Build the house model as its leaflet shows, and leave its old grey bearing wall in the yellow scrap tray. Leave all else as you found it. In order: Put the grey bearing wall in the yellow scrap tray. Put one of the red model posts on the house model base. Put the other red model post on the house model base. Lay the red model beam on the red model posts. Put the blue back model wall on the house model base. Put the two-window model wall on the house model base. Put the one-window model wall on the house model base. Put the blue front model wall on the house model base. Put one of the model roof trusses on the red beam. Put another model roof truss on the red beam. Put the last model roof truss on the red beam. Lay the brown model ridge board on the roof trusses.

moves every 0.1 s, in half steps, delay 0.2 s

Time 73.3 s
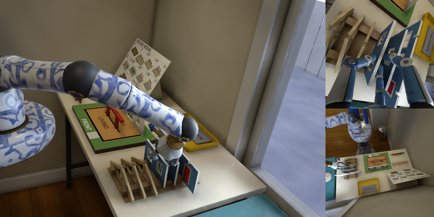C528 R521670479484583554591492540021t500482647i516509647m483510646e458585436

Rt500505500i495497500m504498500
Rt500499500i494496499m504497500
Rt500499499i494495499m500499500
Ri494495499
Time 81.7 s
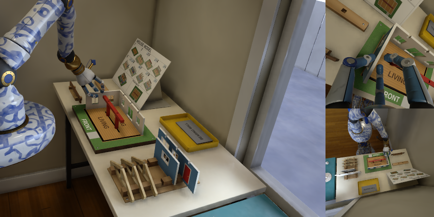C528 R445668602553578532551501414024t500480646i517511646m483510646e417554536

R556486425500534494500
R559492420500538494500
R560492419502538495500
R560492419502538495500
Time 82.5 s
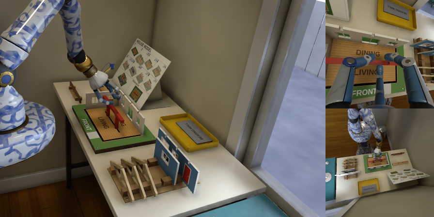C528 R469661569567574506505503400025t500479646i518511646m482511646e421545525

R561492421504538499500
R563492420504538499500
R561492421504538501500
R561492421504538501500
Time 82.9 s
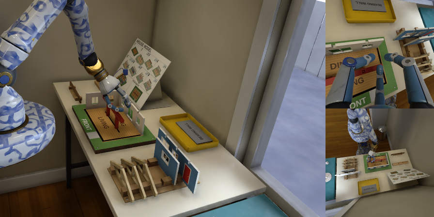C528 R483659551567573489477506403025t500479646i518511646m482511646e425544520

R561492421505538502500
R562492418505538502500
R563492420507536502500
R561492421507536502500
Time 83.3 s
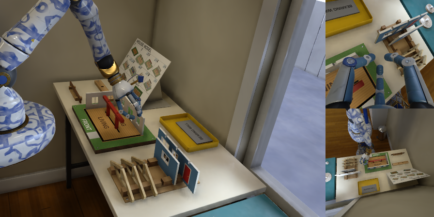C528 R497658533560575473450510414025t500479646i518511646m482511646e431544513

R563492420508536504500
R563492420508536504500
R563494420508536504500
R557500427505530502500
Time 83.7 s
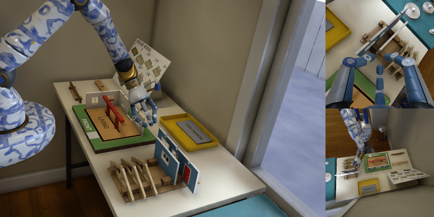C528 R509656517551578464431512429025t500479646i518511646m482511646e438545506

R547510436504522501500
R530522460502512499500
R513530483
R503520497500500500500
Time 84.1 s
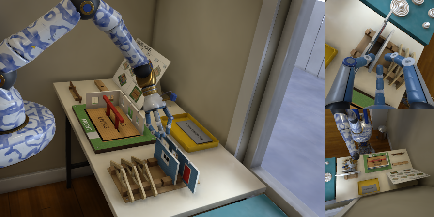C528 R522657500539581457415513448025t500479646i518511646m482511646e446550499

hold
hold
R501512496497498499500
R499526492496498499500
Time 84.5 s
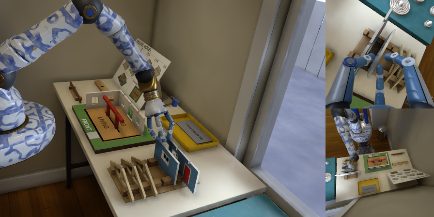C528 R523661499539581456415513449025t500479646i518511646m482511646e448553499

R500534494
R499534498t500502500i498499500m501499500
R500532500t500505500i496498500m503498500
R500526500
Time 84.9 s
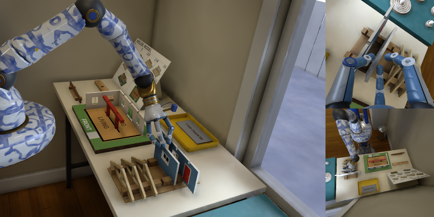C528 R523667498539580455415512448025t500479646i518511646m482511646e450555500

R500516500t500505500i496498500m503498500
Rt500505500i496497500m503498500
Rt500505500i496497500m503498500
Rt500499500i496497500m504498500
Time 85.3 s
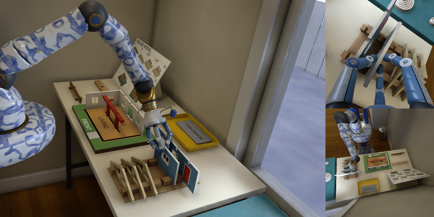C528 R523671498539580455415512448016t500485647i514508647m485509646e452559502

Rt500499499i495497499m499500500
Ri495496499m499500500
Ri495496499
Ri495496500
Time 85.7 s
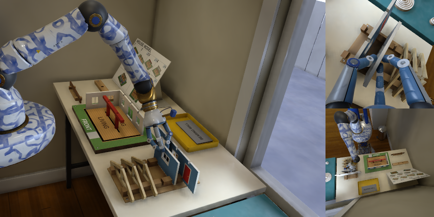C528 R523671498539580455416512448012t500484647i510507647m487508646e452559502

Rt500501500i495496500
Rt500505498i495496496m505497497
Rt500513493i486491488m515491491
Rt500521488i478486480m523487484
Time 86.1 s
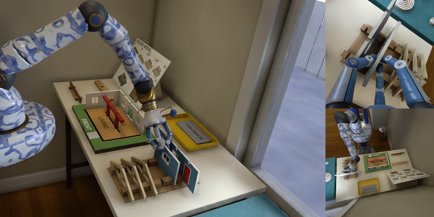C528 R523671498539580455416512448011t500483647i506505648m486508646e452559502

Rt500521488i479485481m521488485
hold
hold
hold
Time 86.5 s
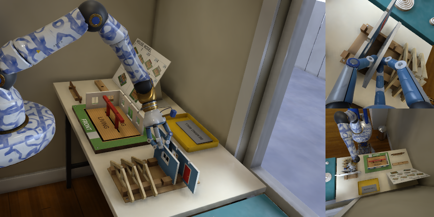C528 R523671498539580455415512448003t500486646i503505645m492505643e452559502

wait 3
R501486502
R501470502
R500454500
R501442502
R495424510
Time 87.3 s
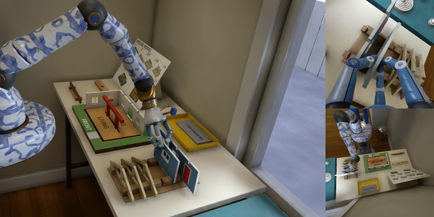C528 R523668498539580455416512448003t500486646i503505645m493505643e451557501

R487410524
R476414540
R468428554498494501500
R464450547496482501500
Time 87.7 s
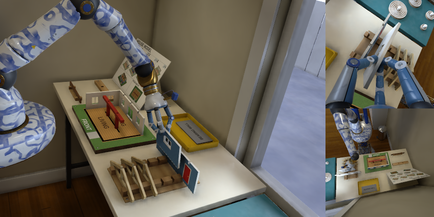C528 R521652500540580455416513448003t500487645i503505645m492505643e445548498

R461470535496470501500
R459482523498466501500
R458490519498466501500
R455494516496464501500
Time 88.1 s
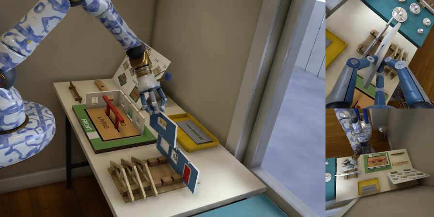C528 R514641510545580460423512437003t500487645i503505645m492505643e435540498

R454496514496464501500
R454498514498464501500
R454500514499464503500
R459502515497464503500
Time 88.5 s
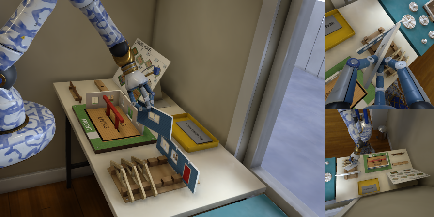C528 R504639514555579471443510418003t500487645i503505645m492505643e426533495

R461502516496464501500
R460502518498464501500
R462500520499466503500
R465500521497466503500
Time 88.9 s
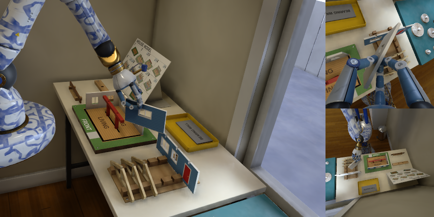C528 R495640518560579485468507406003t500487645i503505645m492505643e418529492

R467502520496464501500
R469502521498464501500
R470502523498464501500
R473502525498464501500
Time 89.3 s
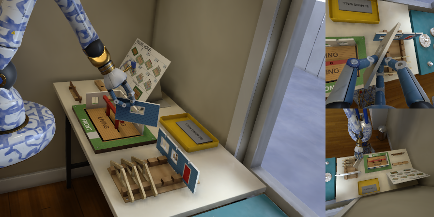C528 R487640523561579500494504400003t500487645i503505645m492505643e412526490

R473502525499464503500
R472502523499464503500
R475502524498464501500
R475512524496466501500
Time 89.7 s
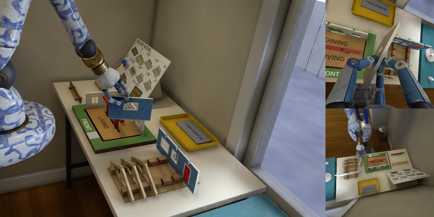C528 R481641529559580515521502402003t500487645i503505645m492505643e409525488

R476524523496468501500
R485552518498480501500
R493580511501492502500
R501590502
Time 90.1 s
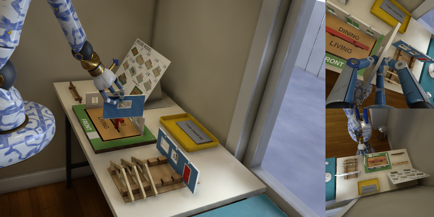C528 R475644535553580527546500411003t500487645i503505645m492505643e411525487

R505582496502498499500
R504562494
R502542495
R501520497
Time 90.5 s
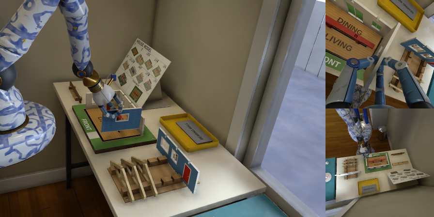C528 R475662536551581529550500413003t500487645i503505645m492505643e432536489

R499506498
hold
hold
R504500505499498498500
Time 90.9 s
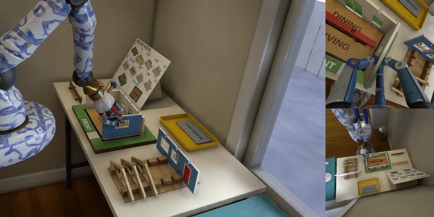C528 R475667535551580530550500413003t500487645i503505645m492505643e439540489

R507500508501496496500
R509502507
R508506504
R503508501
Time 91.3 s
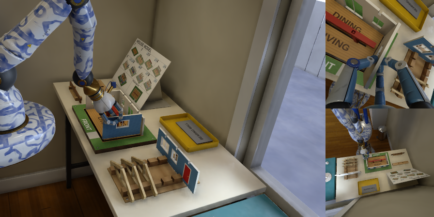C528 R476667536552580530551499414003t500487645i503505645m492505643e440541490

R500508500
R500508500
R502508499
R502508499
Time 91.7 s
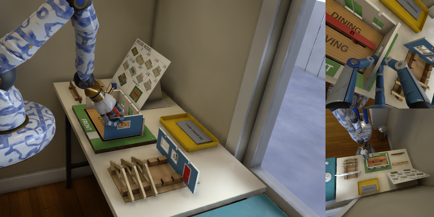C528 R477669537552579531551500414003t500487645i503505645m492505643e442543490

R500510500501500497500
R501512502
R503514501501500497500
R503514501501500497500
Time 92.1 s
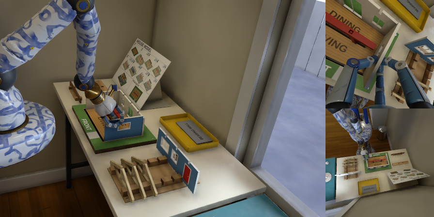C528 R477671537553579531551499414003t500487645i503505645m492505643e444545491

R502510499
R500506500
hold
hold
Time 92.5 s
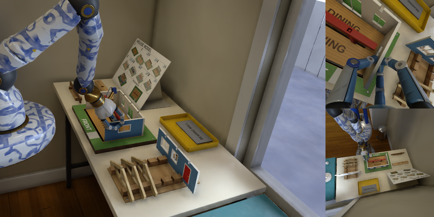C528 R478674537554578532551499414003t500487645i503505645m493505643e447548491

R499502498500500500500t500514492i484488487m515491490
R499502498502500499500t500505498i494496496m505497497
Rt500499500i501500500m499500500
Rt500499500i501501500m499501500
R498500501t500499500i501501500m499501500
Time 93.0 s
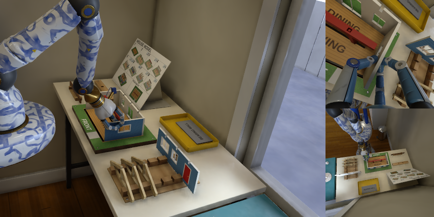C528 R477674537555577532551500414003t500487645i503506645m492505643e447549491

Rt500499499i501500499
R500496500t500499499i501500499
R500482500t500494500i509503500m496502501
R501466497t500494501i513504501m494503502
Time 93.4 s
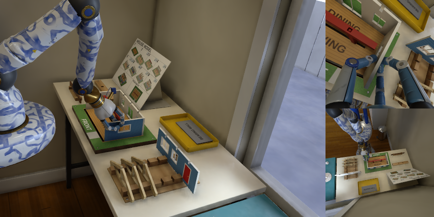C528 R477674537555577532551500414008t500484646i505507645m490507644e447549491

R513454489499506498500t500496501i511503502m493503502
R529452479501514497500t500500501
R538466476501524496500m497501501
R540484475501532496500m498501501
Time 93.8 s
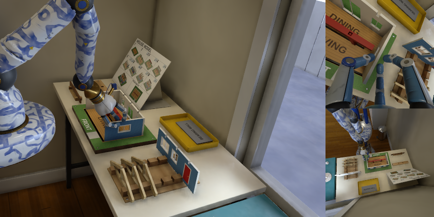C528 R478668536555577531550499413022t500478646i516510646m485509645e442543489

R540492475500536494500
R538494476500536494500
R538494476501538496500
R540494475501538496500
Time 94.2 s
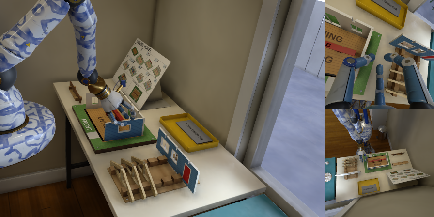C528 R487662530563575519530499405025t500479647i518510646m482510647e438540490

R540494475499536496500
R538494476499536496500e507510513
R538494476499536498500e510512511
R540492475499536498500
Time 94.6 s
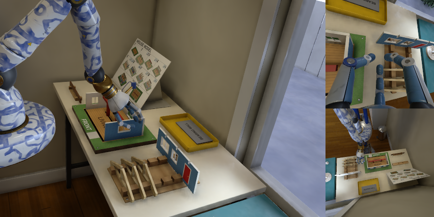C528 R496661524568573502502500400025t500479647i518510646m482510647e438541495

R539492478499536498500
R538494476499538498500
R540494475499536498500
R541494477500536500500
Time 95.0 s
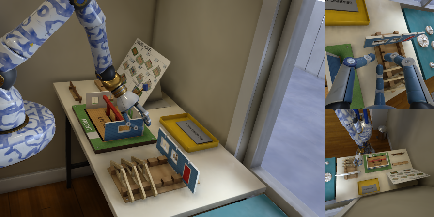C528 R505660519567572483475500403025t500479647i518510646m482510647e440543497

R541492477500536500500
R540492475500536500500
R542492475500536500500
R543494476501536502500
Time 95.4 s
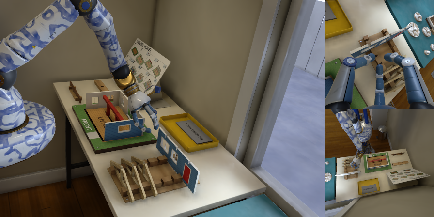C528 R513658513560572465450500414025t500479647i518510646m482510647e444548498

R543494476499536503500
R542492475499534503500
R542492475500534500500
R542494475500534500500
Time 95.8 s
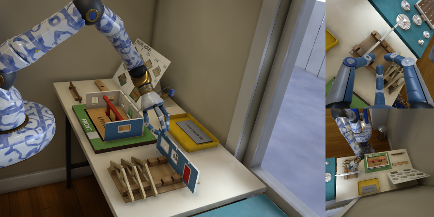C528 R522657507547573450427500431025t500479647i518510646m482510647e450554498

R545502471501532502500
R547512471501526502500
R533522480498514501500
R516528490497506499500
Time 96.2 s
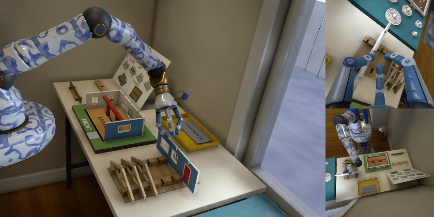C528 R531656501531574441412498452025t500479647i518510646m482510647e457564498

R504518499499500498500
hold
R500500500
hold
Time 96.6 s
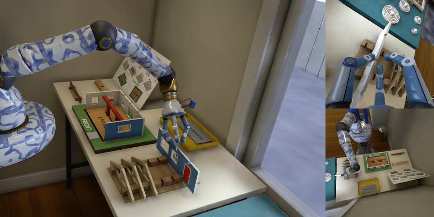C528 R535661498526574438409497459025t500479647i518510646m482510647e461573499

R499502498
R498514494
R499526492497502499500
R501534496
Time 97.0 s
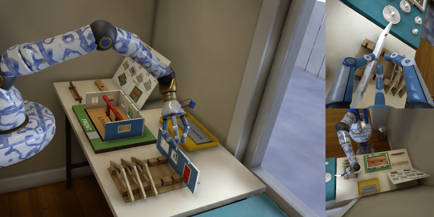C528 R536661498527574438409498458025t500479647i518510646m482510647e461572499

R501538497t500503500i498499500m502498500
R499534498t500505500i496498500m504497500
R500528500t500505500i496497500m505497500
R500516500t500505500i496497500m505498500
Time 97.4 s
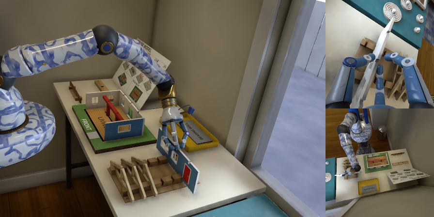C528 R536668496526573437409498459024t500480647i518510647m482510647e462577500

Rt500505500i496497500m505498500
Rt500503500i496498500m505497500
Rt500504498i496497498m504497498
Rt500512493i486491491m513491491
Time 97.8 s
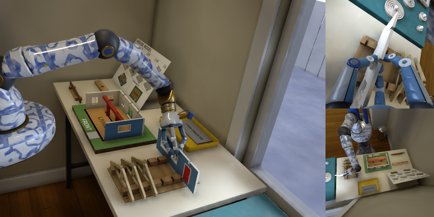C528 R536672496527573437409498459013t500486647i513508647m488508647e463580500

Rt500519488i479487484m521486483
Rt500521487i478486483m522485482
Ri482486485m519486484
hold
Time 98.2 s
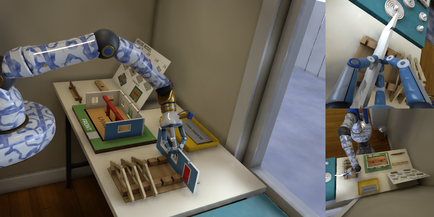C528 R536672496527573437409498459004t500488646i506506644m494506644e463579500

Ri482487485
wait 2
R498484501
R498468501
R498452501
R498438501
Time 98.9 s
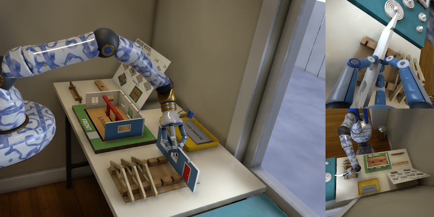C528 R536670496527573438409498459003t500488646i506506643m495506644e463578500

R496416501
R491402505500500500500
R473406518
R452418532500498500500
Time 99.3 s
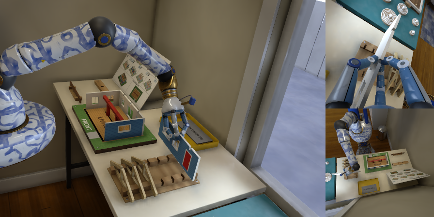C528 R535654497527573438409498459003t500488646i506506643m495506644e460570498

R432448547
R418476557499500498500
R411494561
R409500562
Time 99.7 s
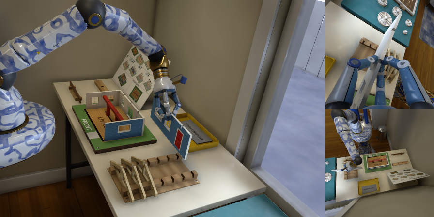C528 R523640505529573439410500457003t500488646i506506643m495506644e451556498

R409502562
R409504562500500500500
R408504562
R408502562500500500500
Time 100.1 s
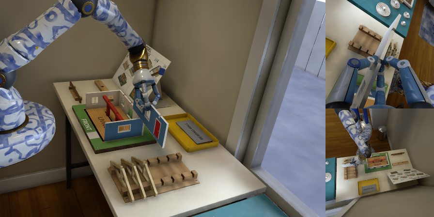C528 R504640518530573439410501457003t500488646i506506643m495506644e443549504

R410502564
R410502564500500500500
R409502562
R409502562500500500500
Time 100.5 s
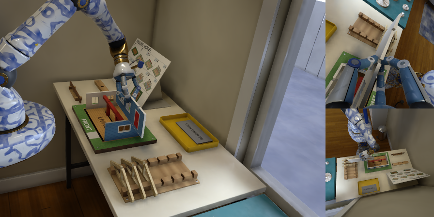C528 R484640532531573439410502456003t500488646i505506643m495506644e436546510

R409502562
R411502561500498500500
R411502561
R411504561
